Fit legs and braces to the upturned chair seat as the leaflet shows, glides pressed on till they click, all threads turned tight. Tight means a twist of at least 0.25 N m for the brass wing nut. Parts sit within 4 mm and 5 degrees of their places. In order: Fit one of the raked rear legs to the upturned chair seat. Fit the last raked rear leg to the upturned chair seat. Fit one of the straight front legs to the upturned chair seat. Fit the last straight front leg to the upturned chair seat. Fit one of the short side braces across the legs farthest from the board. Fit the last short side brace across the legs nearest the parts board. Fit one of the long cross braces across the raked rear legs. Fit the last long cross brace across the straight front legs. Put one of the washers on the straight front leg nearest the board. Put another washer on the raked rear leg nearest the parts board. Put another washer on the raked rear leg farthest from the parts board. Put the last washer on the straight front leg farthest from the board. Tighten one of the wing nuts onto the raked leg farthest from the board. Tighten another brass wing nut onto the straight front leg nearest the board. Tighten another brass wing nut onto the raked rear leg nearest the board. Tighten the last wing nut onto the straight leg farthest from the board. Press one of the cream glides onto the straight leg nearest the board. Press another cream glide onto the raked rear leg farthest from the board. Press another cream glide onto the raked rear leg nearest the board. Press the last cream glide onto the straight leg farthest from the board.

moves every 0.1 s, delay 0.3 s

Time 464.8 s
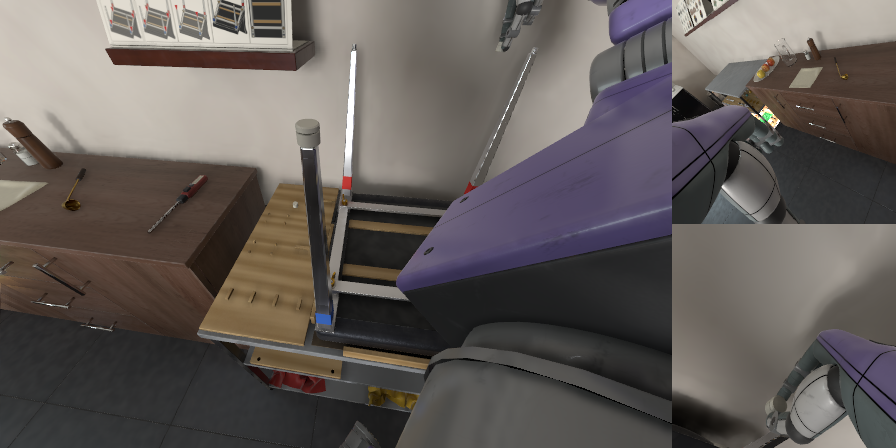C545 R591513397497600494532507594006t517532624i516560625m507545563r489543555e587513321 L370485208500600500576500435096t515512623i521394624m504394625r487393622e428482149 E450545

R528497504502512498500
R517505504501507499500
R509507503501503499500
hold
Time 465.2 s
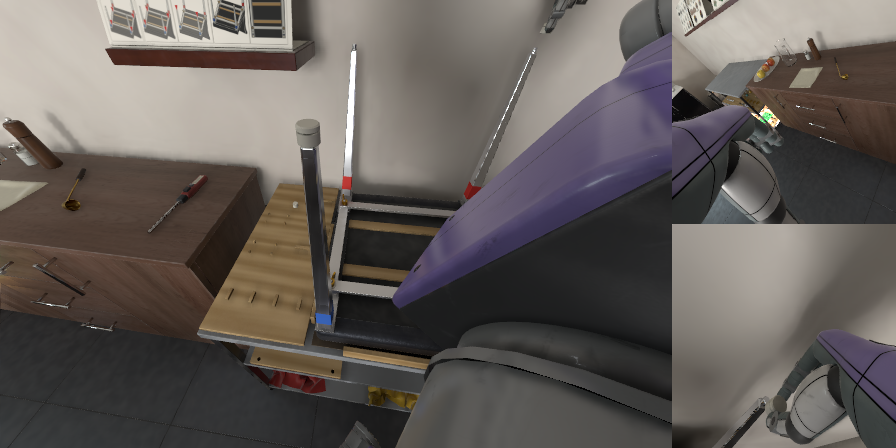C545 R609507398499600499556501583006t517532624i516560625m507545563r489543555e585501318 L370485208500600500576500435096t515512623i521394624m504394625r487393622e428482149 E450545

R501501500
hold
hold
R497503504
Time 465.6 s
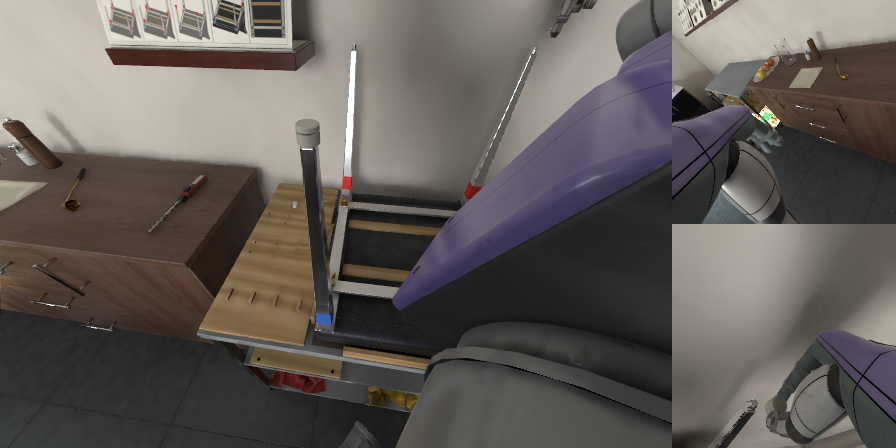C545 R613509399500600500560500580006t517532624i516560625m507545563r489543555e584501318 L370485208500600500576500435096t515512623i521394624m504394625r487393622e427482149 E450545

R494505507
R493506508500501500500
R493505507
R496505505
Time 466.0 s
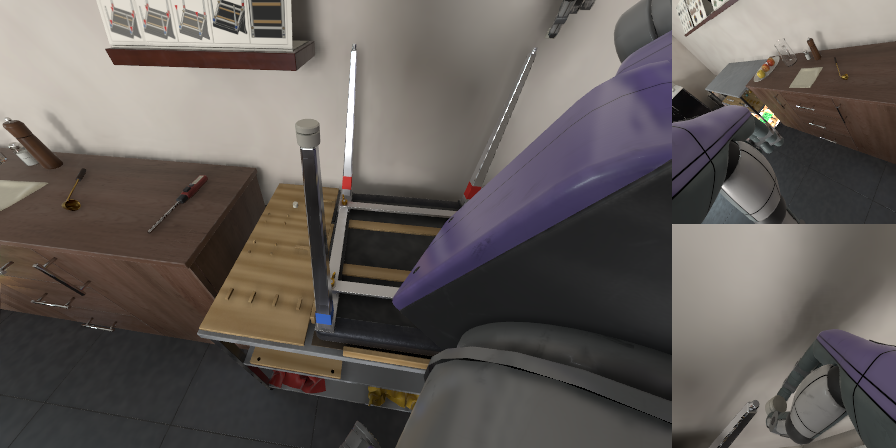C545 R612510400500600500560500580006t517532624i516560625m507545563r489543555e584501318 L370485208500600500576500435096t515512623i521394624m504394625r487393622e428482149 E450545

R498504502
R500503500
hold
hold
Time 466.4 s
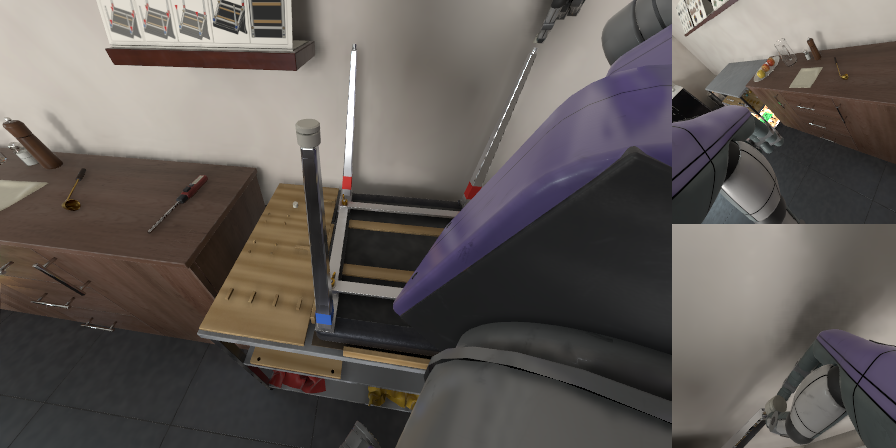C545 R610512403500600500560500580006t517532624i516560625m507545563r489543555e583501320 L370485208500600500576500435096t515512623i521394624m504394625r487393622e428482149 E450545

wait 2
R502501500t500512496
hold
R501502501
R500502501
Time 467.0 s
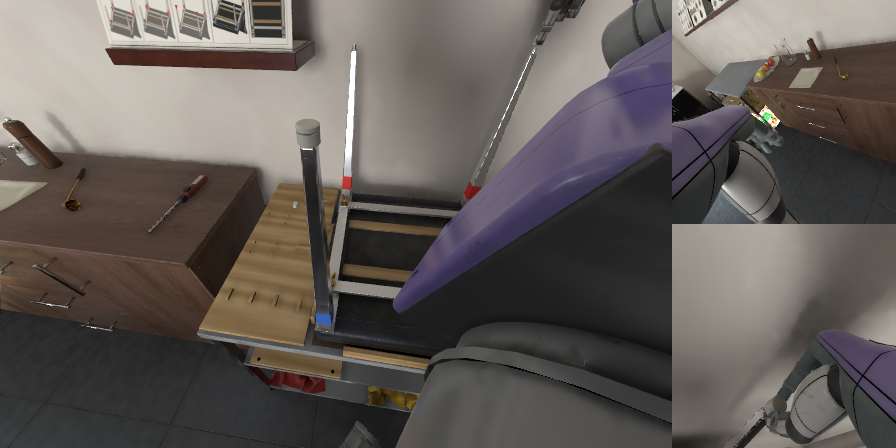C545 R610513403500600500560500580006t517532624i516560625m507545563r489543555e584502320 L370485208500600500576500435096t515512623i521394624m504394625r487393622e428482149 E450545

hold
hold
R501500500
R501501500
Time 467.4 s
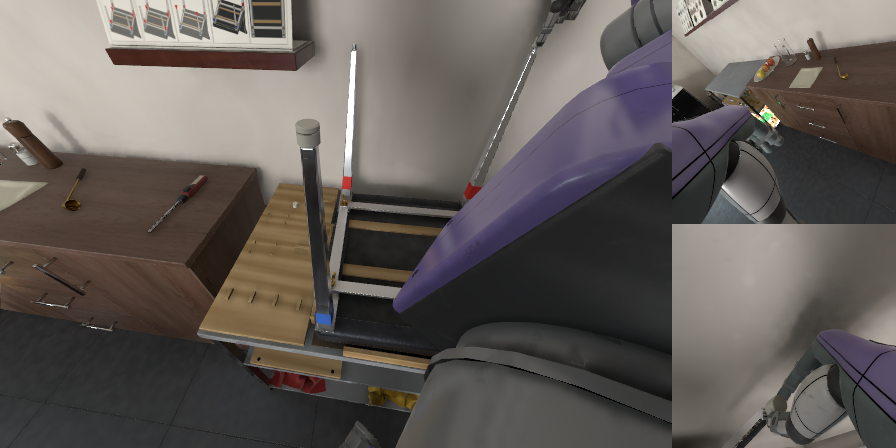C545 R610513403500600500560500580006t516532624i516560625m507545563r489543555e584503320 L370485208500600500576500435096t515512623i521394624m504394625r487393622e428482149 E450545

R500502500
hold
R500502500
R500503500
R500505500
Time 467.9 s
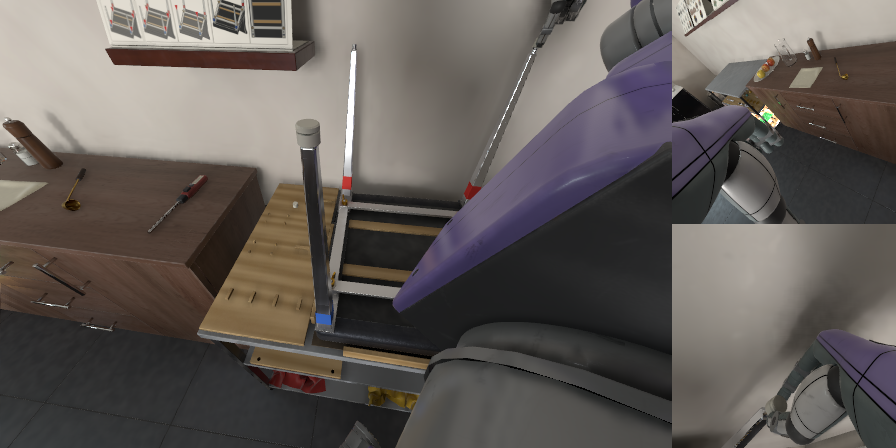C545 R610514403500600500560500580006t516532624i516560625m507545563r489543555e584503320 L370485208500600500576500435096t515512623i521394624m504394625r487393622e428482149 E450545

R500505500t500510497
R500500500
hold
hold
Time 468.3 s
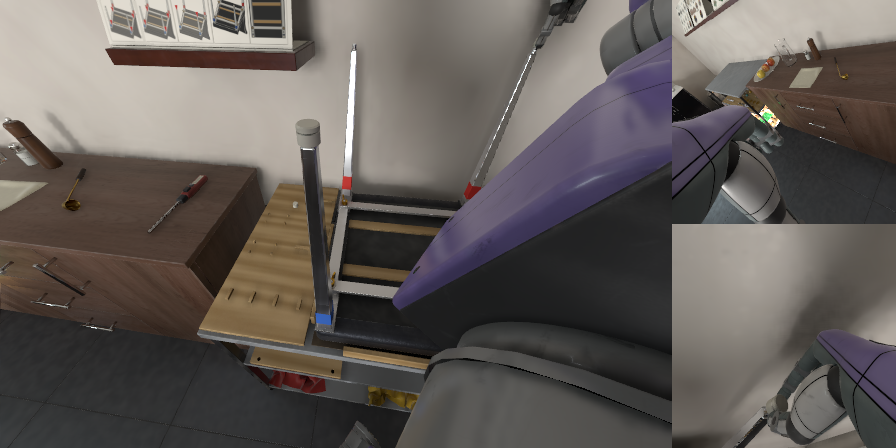C545 R610515403500600500560500580005t516533623i516561625m507545563r489543555e585505320 L370485208500600500576500435096t515512623i521394624m504394625r487393622e428482149 E450545

hold
hold
hold
R499498500500500499500
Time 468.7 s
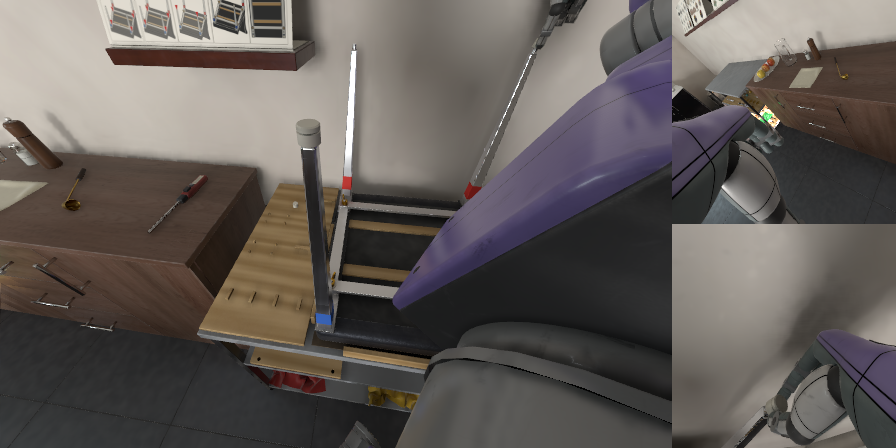C545 R610514403500600500560500580005t516532623i516560625m507545563r489543555e585504320 L370485208500600500576500435096t515512623i521394624m504394625r487393622e428482149 E450545

R499496500500500497500
R498495500500500493500
R496496499500500489500
R495498499501500487500
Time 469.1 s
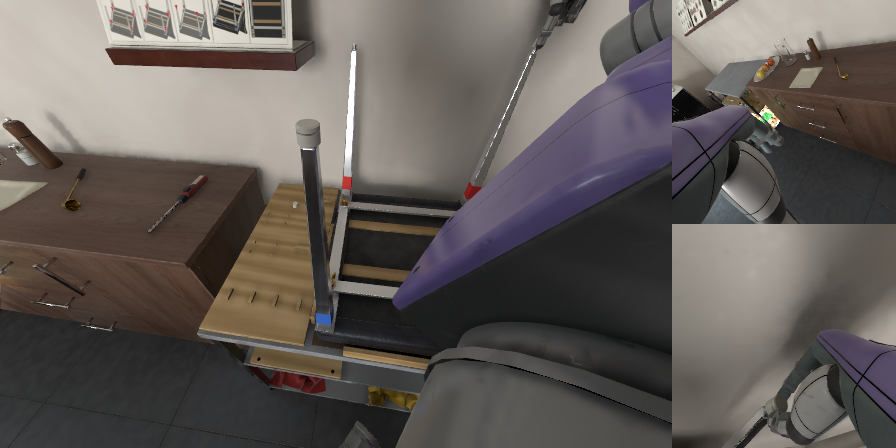C545 R610514403500600500560500580005t516532623i516561625m507545563r489543555e584504320 L370485208500600500576500435096t515512623i521394624m504394625r487393622e428482149 E450545

R495500500501500487500
R497500500500500492500
hold
hold
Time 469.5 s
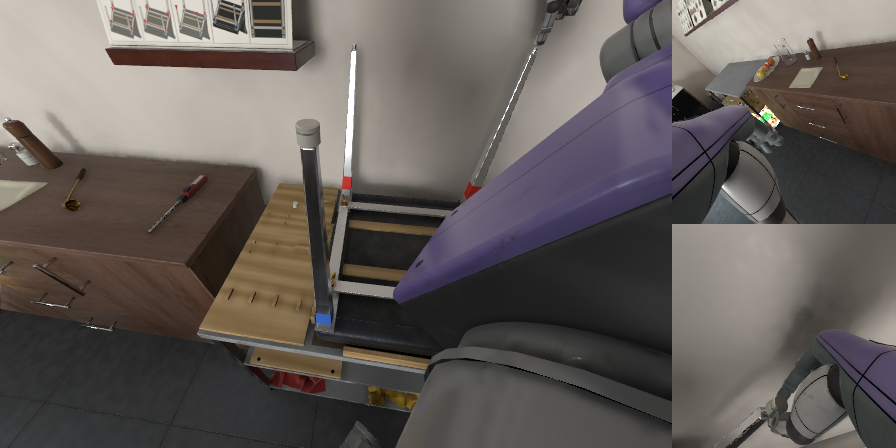C545 R610513402514599501560491580005t515532623i516561625m507545563r489543555e586507319 L370485208500600500576500435096t515512623i521394624m504394625r487393622e428482149 E450545

hold
R500501500
hold
R500502501
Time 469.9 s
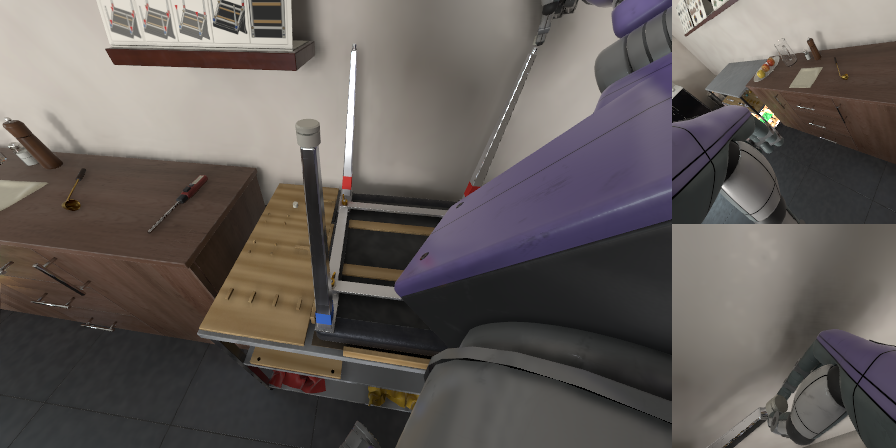C545 R609513402521598501559487580005t515532623i516561625m507545563r489543555e587509320 L370485208500600500576500435096t515512623i521394624m504394625r487393622e428482149 E450545

R500503500
R500503500
hold
hold
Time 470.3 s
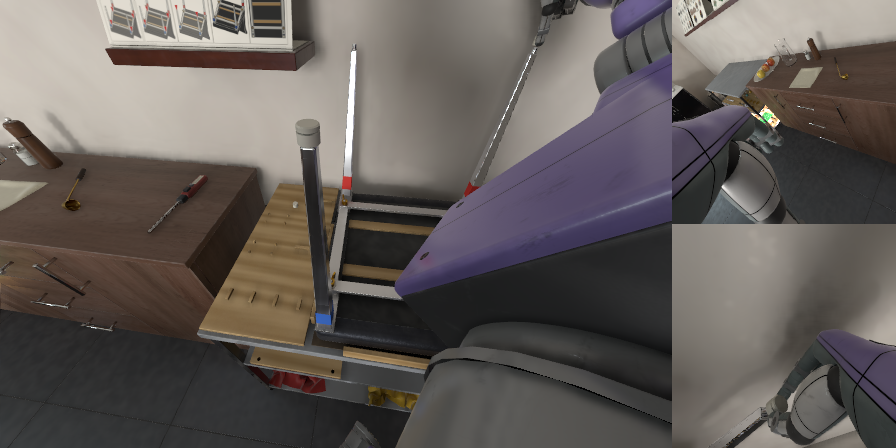C545 R609513403521598501559487580005t515532623i516561625m507545563r489543555e587509320 L370485208500600500576500435096t515512623i521394624m504394625r487393622e428482149 E450545

R501501500t502510498
hold
R500502501
R500502500
R500502500
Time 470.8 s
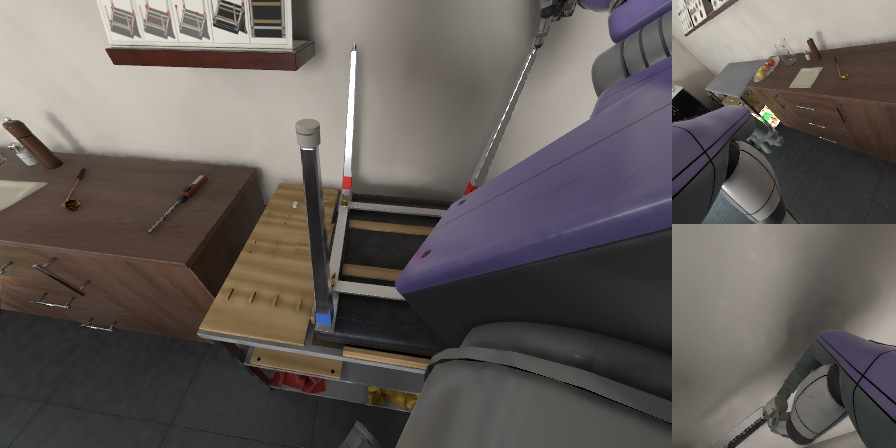C545 R609514403521598501559487580006t516532624i516560625m507545563r489543555e587511320 L370485208500600500576500435096t515512623i521394624m504394625r487393622e428482149 E450545

R500502500
R500504500
hold
R499502500
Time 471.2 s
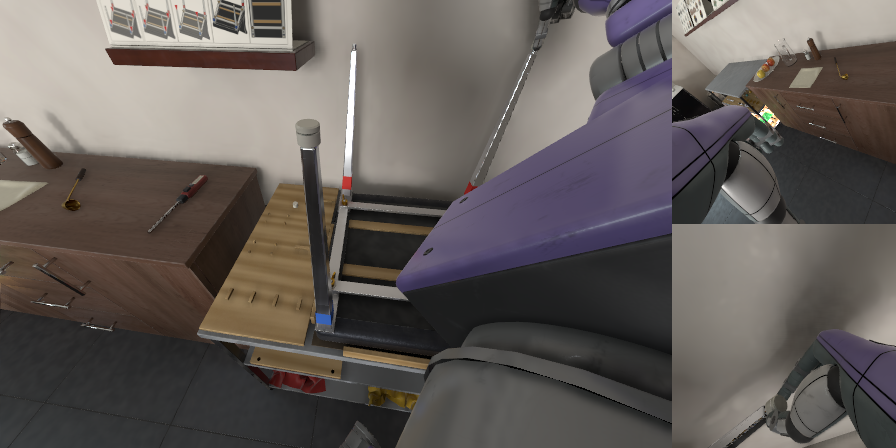C545 R609515403521598501559487580006t517532624i516560625m507545563r489543555e587511320 L370485208500600500576500435096t515512623i521394624m504394625r487393622e428482149 E450545

hold
hold
hold
Rt500505498i501494498
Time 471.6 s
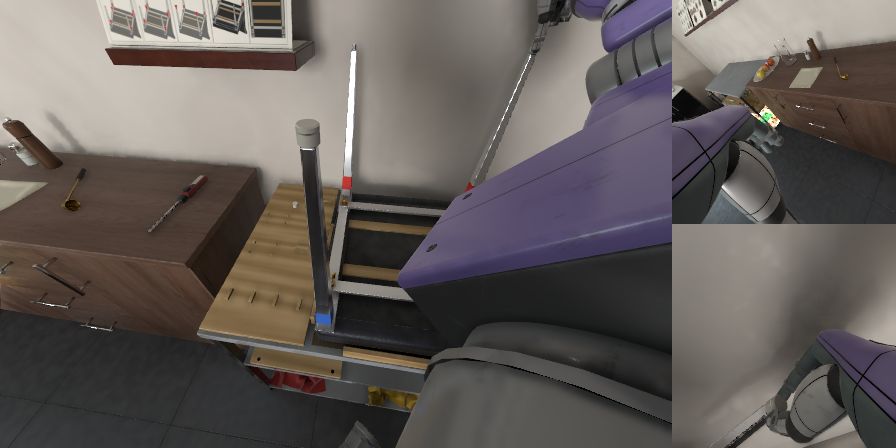C545 R609516403521598501559487580006t517532624i516561625m507545563r489543555e587513320 L370485208500600500576500435096t515512623i521394624m504394625r487393622e428482149 E450545

Rt501500500i500499500
Rt500499500i500501500
Rt500498500i500501500
Rt500498500i500502500
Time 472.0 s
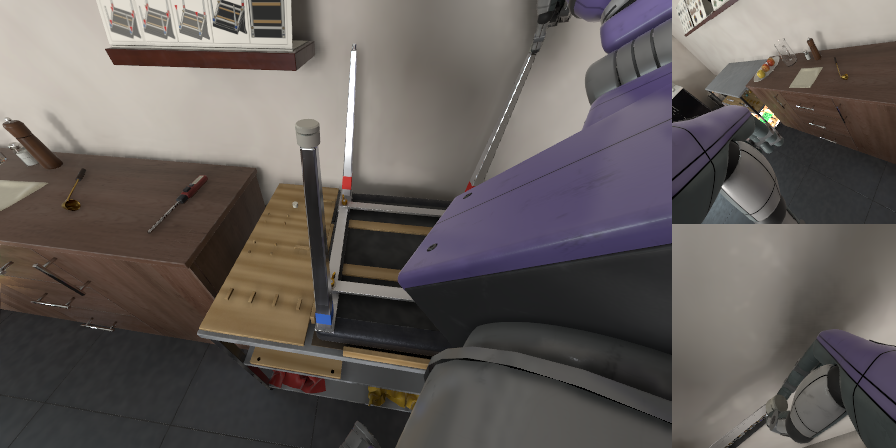C545 R609516403521598501559487580006t517532624i516561625m507545563r489543555e587513321 L370485208500600500576500435096t515512623i521394624m504394625r487393622e428482149 E450545

Rt500497500i500502500
Rt500492500i500508499m500498503r500498504
Rt499487500i500513499m500499504r500499505
Rt499488500i500512500m499500506r500500506
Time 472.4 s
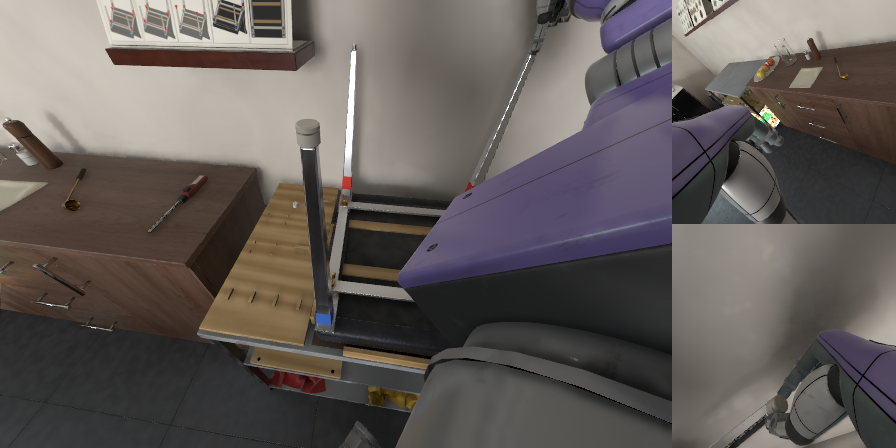C545 R609516403521598501559487580010t517530624i516564626m507545563r489543555e587513320 L370485208500600500576500435096t515512623i521394624m504394625r487393622e428482149 E450545

Rt499493500m499500506r501499506
Rm500500506
Rm500499505r500499503
hold
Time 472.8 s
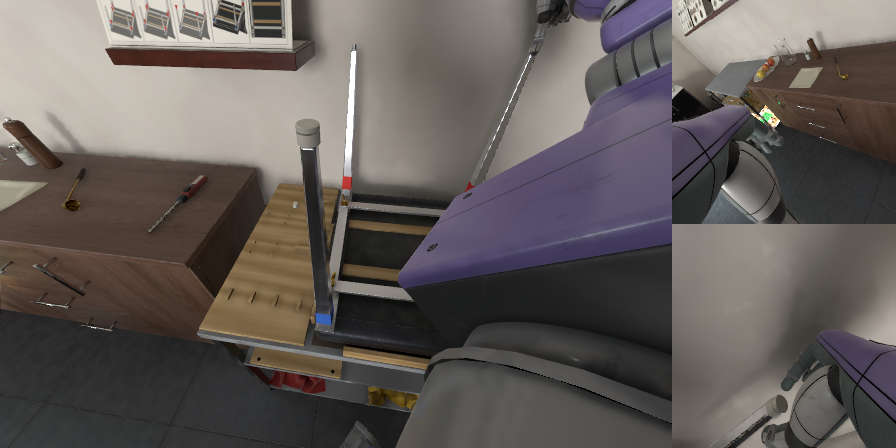C545 R609516403521598501559487580028t516517624i516577625m506544568r489542561e587513321 L370485208500600500576500435096t515512623i521394624m504394625r487393622e428482149 E450545

Rr500500501
R500498500
R501495500
R500492499
R499491498
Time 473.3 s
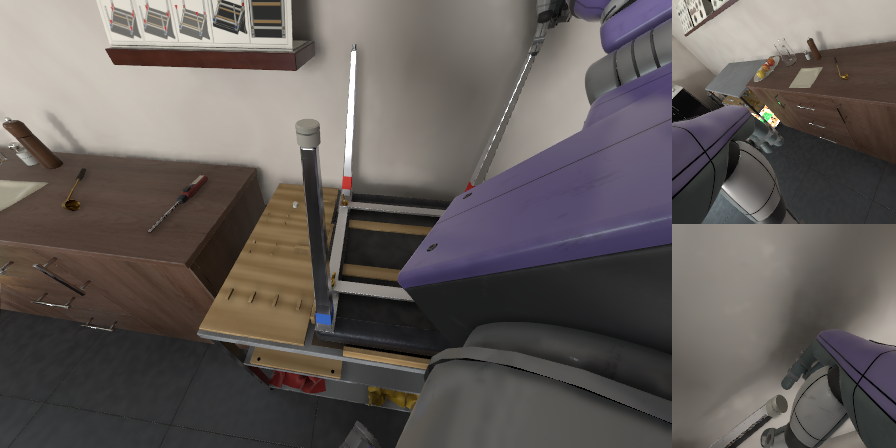C545 R609516403521598501559487580030t515515624i516578625m506543574r490541565e587513321 L370485208500600500576500435096t515512623i521394624m504394625r487393622e428482149 E450545

R496492495
R492494491
R490497488
R489501487
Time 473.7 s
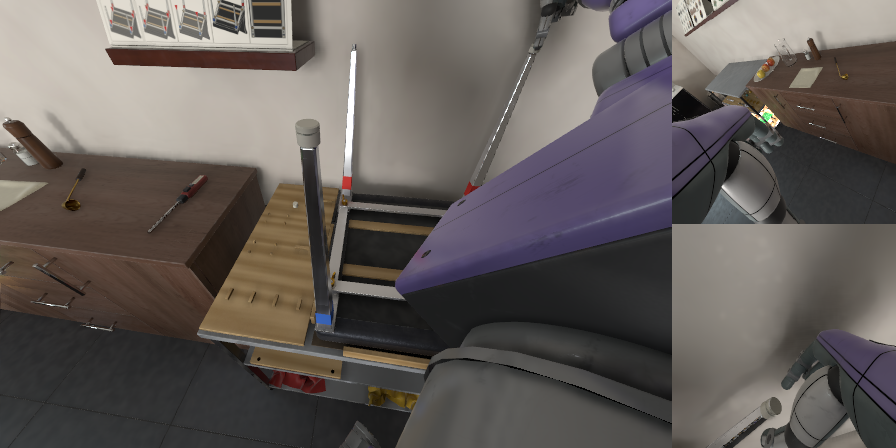C545 R609513402521598500559487580030t515515624i516578625m506543574r490541566e587510320 L370485208500600500576500435096t515512623i521394624m504394625r487393622e428482149 E450545

R492504490
R496507495e501514502
R499508499e502508499
R500508500e504504496
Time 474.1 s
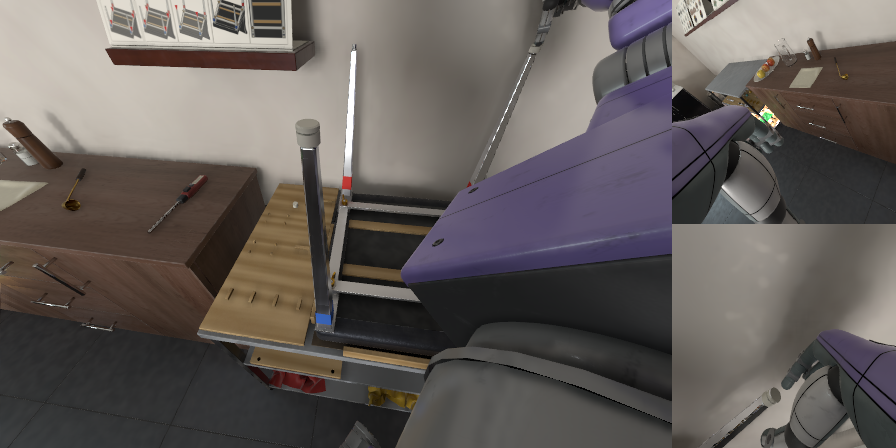C545 R605511398521598501559486580030t515515624i516578625m506543574r490541566e588514320 L370485208500600500576500435096t515512623i521394624m504394625r487393622e428482149 E450545

R499508500
R500511500499500500500i500499500
R501513501i500497500
R501514502
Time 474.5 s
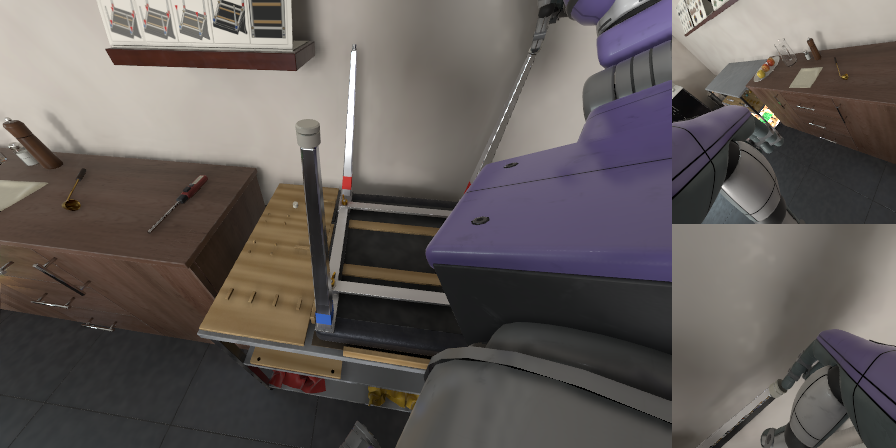C545 R604514397522598502559486580031t515515624i515579625m506543574r490541566e589518320 L370485208500600500576500435096t515512623i521394624m504394625r487393622e428482149 E450545

R502514502i501494501
hold
Ri502492501
Ri502491501
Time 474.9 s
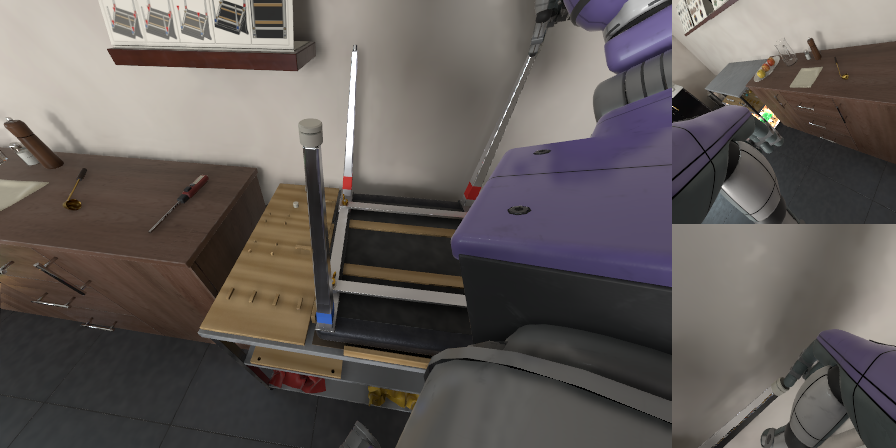C545 R604515397523597504558483579032t515515624i514583625m506543574r490541566e592518318 L370485208501600500576500435096t515512623i521394624m504394625r487393622e428482149 E450545

hold
R502511502t500504500i502493500
R502507502i501489500
R503502502t500504500i501489500e493498506
R502497502t500503500i501493500e493494505
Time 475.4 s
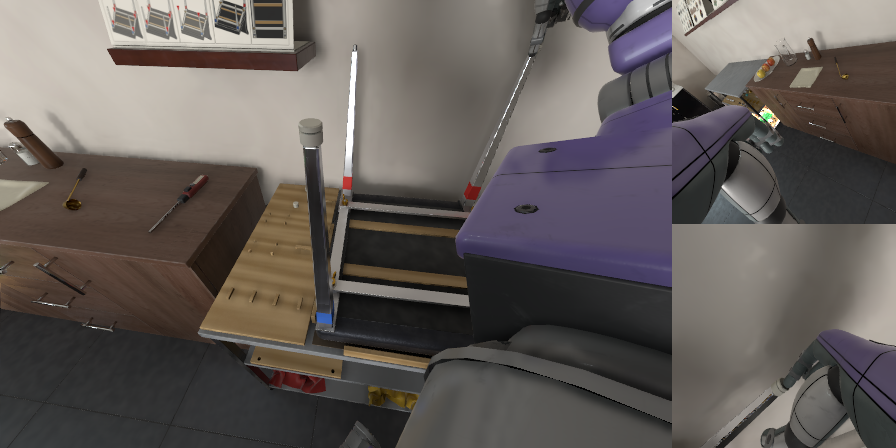C545 R604514397524597505558482579032t515515624i514582626m506543574r490541566e593518318 L370485208501600500576500435096t515512623i521394624m504394625r487393622e428482149 E450545

R499493502t500503500i501494499e493489504
R493489503t499503500i500495499
R478492509500497500500t500502500i500496500
R458502517501492500500t501512498i502487498m500500498r500500498
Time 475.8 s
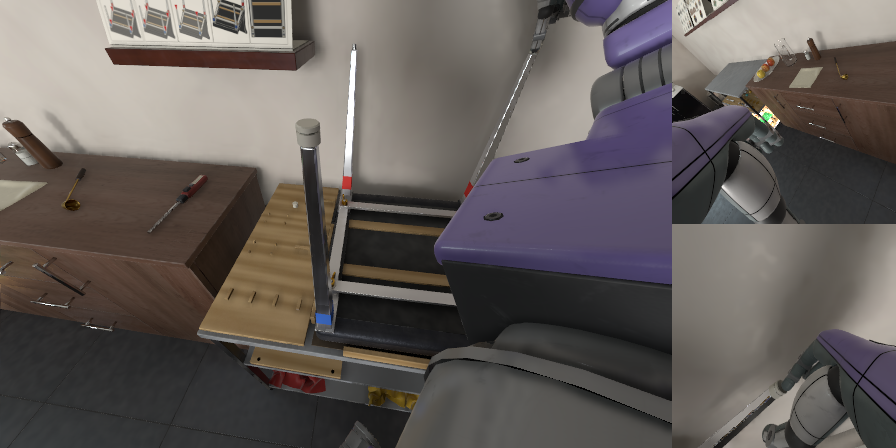C545 R604513397522597502558485580024t515520624i515575626m506543574r490541566e590517319 L370485208500600500576500435096t515512623i521394624m504394625r487393622e428482149 E450545

R444514519502486500500t500501500i500499500m500501500r500500501
R439520515503481501500m500500501r500500501
R438522510504477502500
R437523504504475502500e479555522
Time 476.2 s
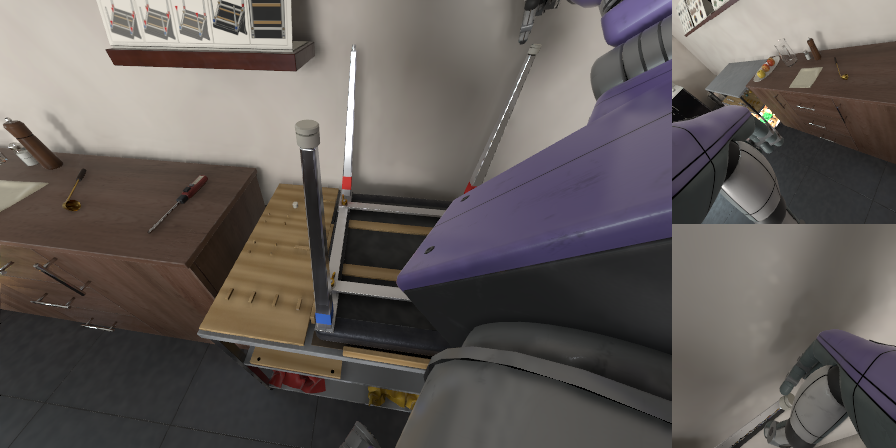C545 R595512401522598503555486583015t515525624i516567625m506543573r490541565e587511321 L370485208500600500576500435096t515512623i521394624m504394625r487393622e428482149 E450545

R437524499504473502500e472561521
R437528495504471502500
R443527491503471501500
R443529487502471501500
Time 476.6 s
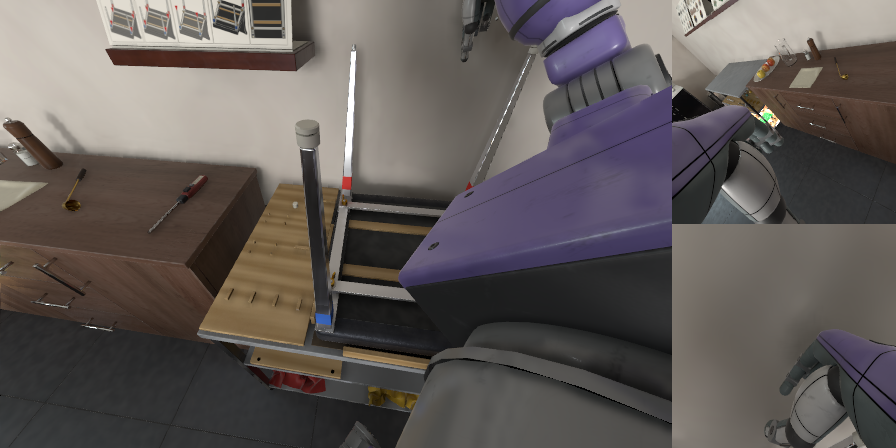C545 R569520406518597514527482594018t515524624i515570625m506543574r490541566e582526327 L370485208500600500576500435096t515512623i521394624m504394625r487393622e427482149 E450545

R444530485501471500500
R445533485501471499500
R444536484501471496500
R446537485502473494500
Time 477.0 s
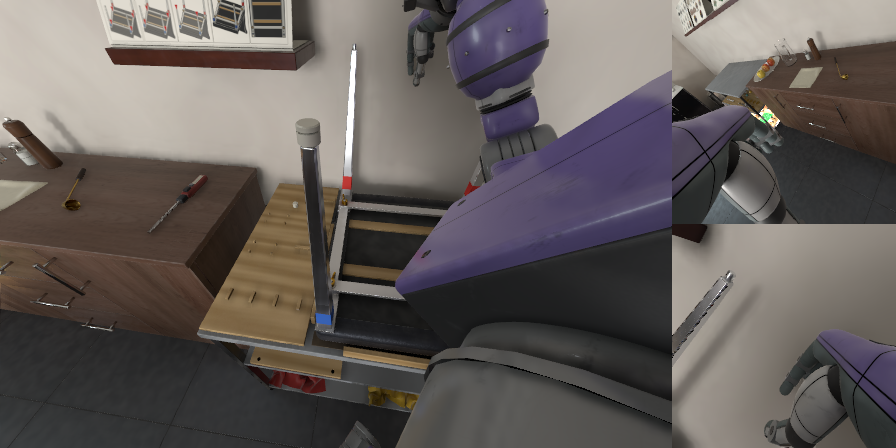C545 R543531403508597524486477596018t515524624i515570625m506543574r490541566e572548331 L370485208500600500576500435096t515512623i521394624m504394625r487393622e428482149 E450545

R447541488502474491500
R448544492503476488500
R449549497505478486500
R453552505507481486500
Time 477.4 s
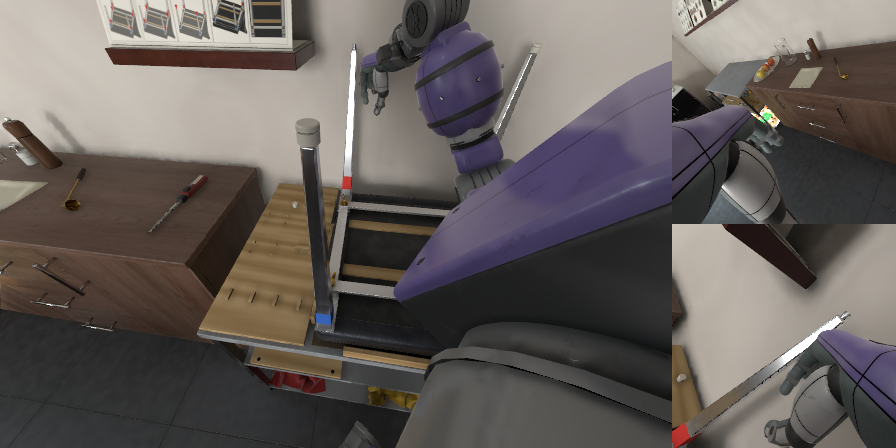C545 R520546397503596529448477582018t515524624i515570625m506543574r490541566e567560329 L370485208500600500576500435096t515512623i521394624m504394625r487393622e428481149 E450545

R459553513507485486500
R462554521508488486500
R467553528509490488500
R471554534510492489500
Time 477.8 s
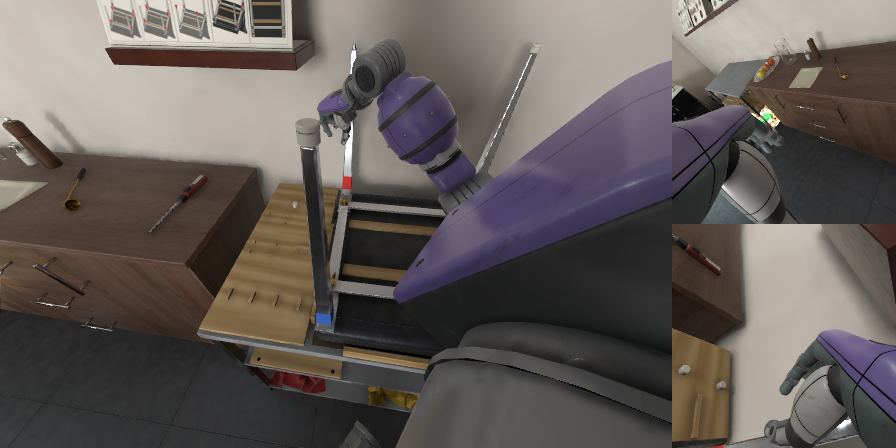C545 R499565396511592537421485560018t515524624i515570625m506543574r490541566e562565328 L370485208500600500576500435096t515512623i521394624m504394625r487393622e428481149 E450545

R476553538509493491500
R478553541509494492500
R482551541508495493500
R486548539506496495500
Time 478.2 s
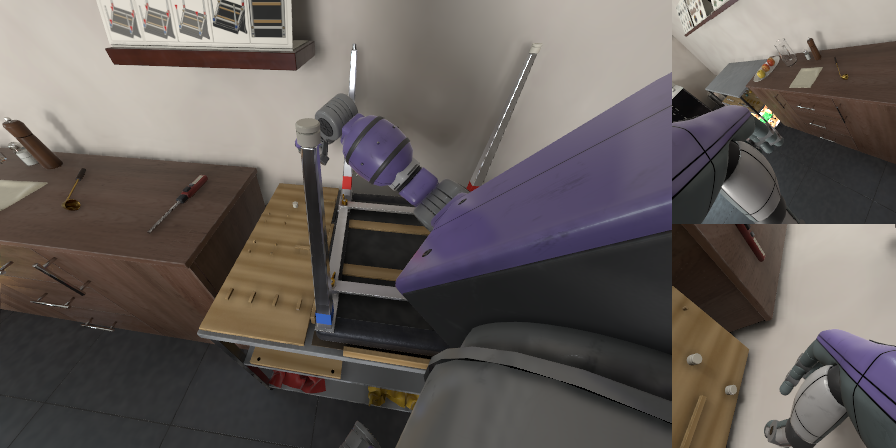C545 R485587407521584550411495546018t515524624i515570625m506543574r490541566e551570329 L370485208500600500576500435096t515512623i521394624m504394625r487393622e428482149 E450545

R491543532505496497500
R495538523
R499526513502499500500
R501512506
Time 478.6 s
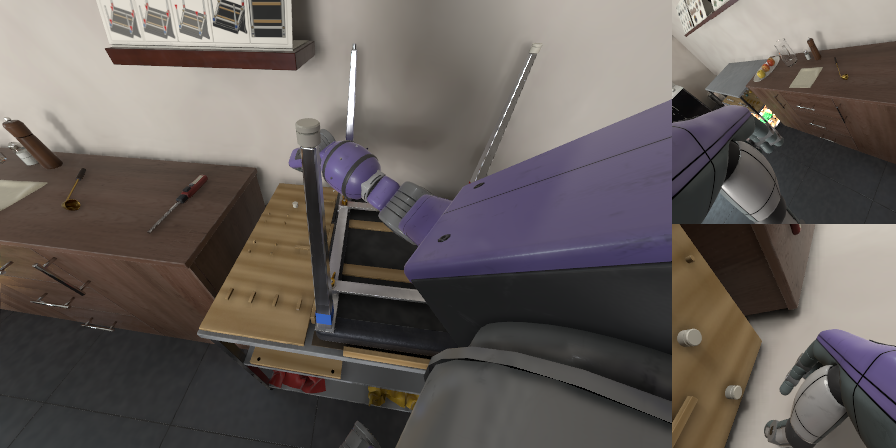C545 R477608424525577559408500539018t515524624i515570625m506543574r490541566e534571330 L370485208500600500576500435096t515512623i521394624m504394625r487393622e428482149 E450545

R502503502501500500500
hold
hold
hold
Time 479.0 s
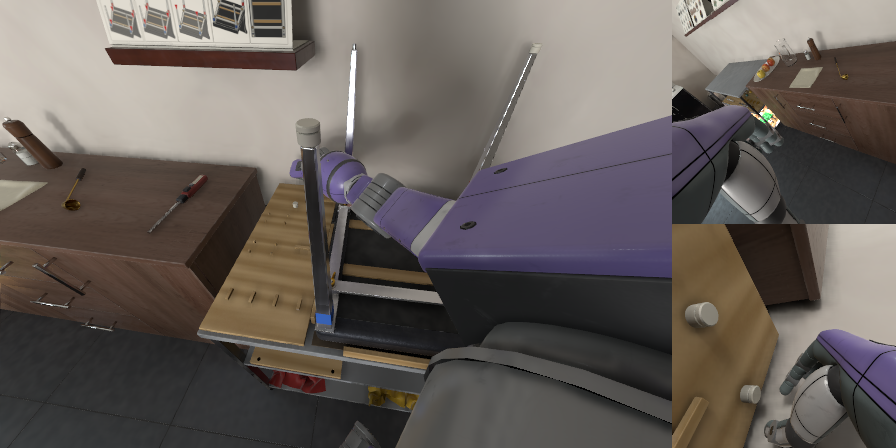C545 R475619430524575562407500536018t515524624i515570625m506543574r490541566e523567331 L370485208500600500576500435096t515512623i521394624m504394625r487393622e428482149 E450545

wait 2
R501500501
hold
R500500500
hold
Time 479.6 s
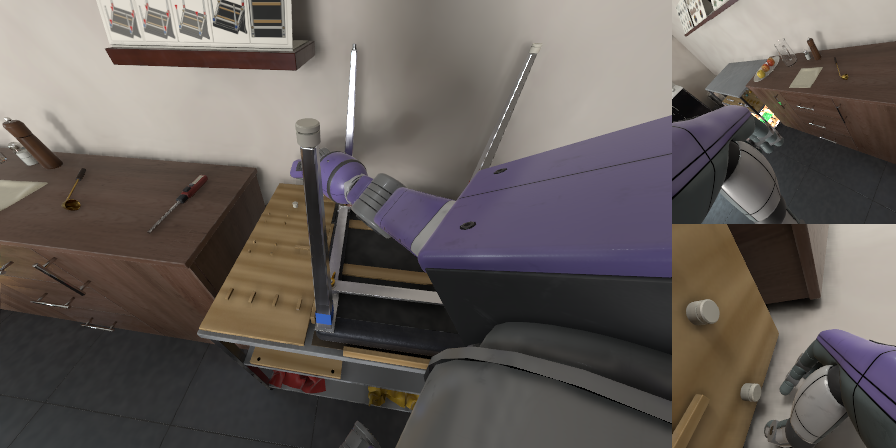C545 R476619430524574562407500536018t515524624i515570625m506543574r490541566e523567331 L370485208500600500576500435096t515512623i521394624m504394625r487393622e428482149 E450545

R499501499
R495504496
R490509492
R492513493
R496514497
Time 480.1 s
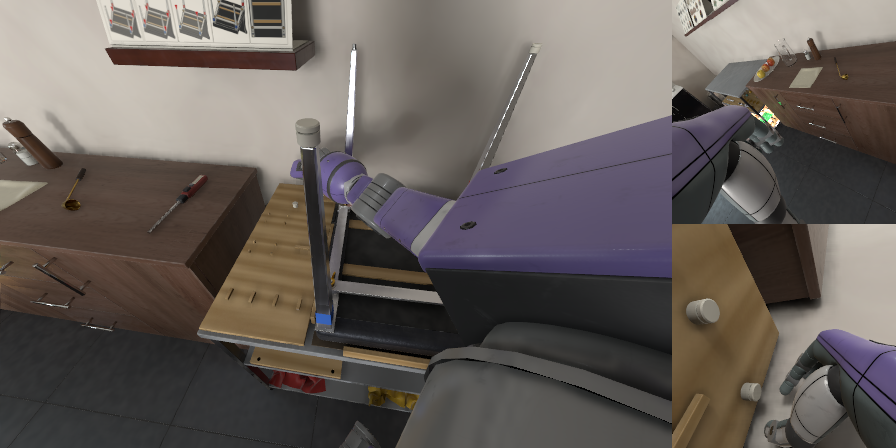C545 R476620430524574562407500536018t515524624i515570625m506543574r490541566e523567331 L370485208500600500576500435096t515512623i521394624m504394625r487393622e428482149 E450545

R500512500
R500510500
R500506500
R500503500
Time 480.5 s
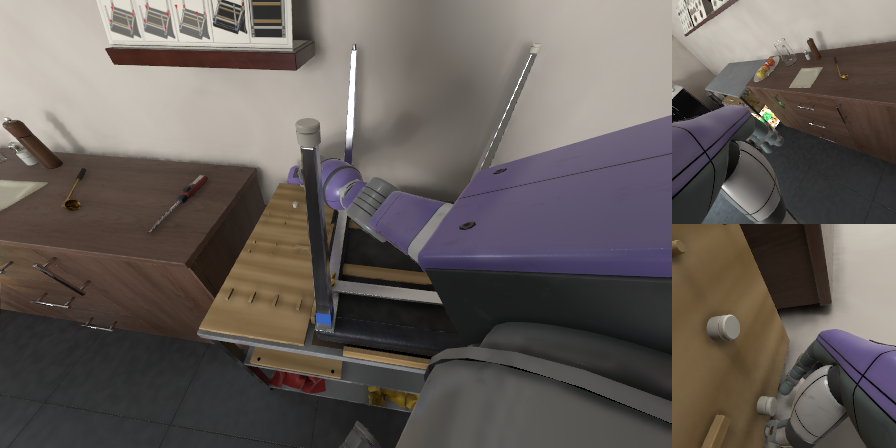C545 R473625428524574562407500536018t515524624i515570625m506543574r490541566e521569329 L370485208500600500576500435096t515512623i521394624m504394625r487393622e428482149 E450545

hold
hold
hold
Rt500505500i500497500
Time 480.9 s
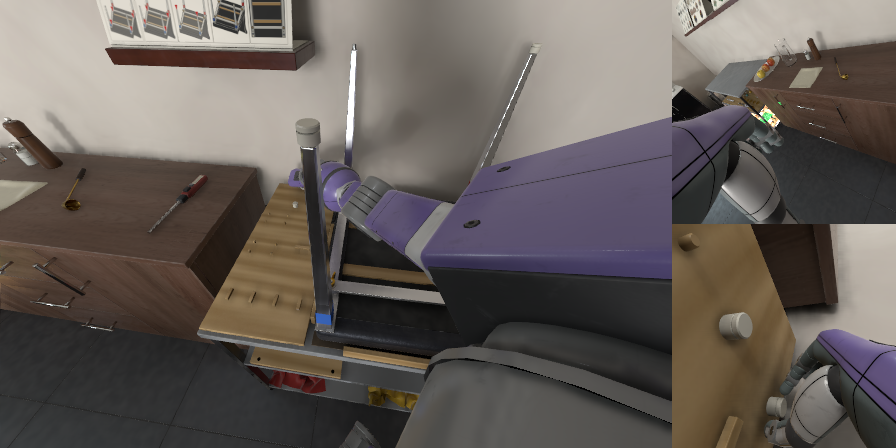C545 R473627428524574562407500536018t515524624i515570625m506543574r490541566e518568329 L370485208500600500576500435096t515512623i521394624m504394625r487393622e428482149 E450545

R500500500
Rt500505500i500496500
Rt500504500i500496500
Rt500504500i500496500
Ri500496500
Rt500503500i500496500
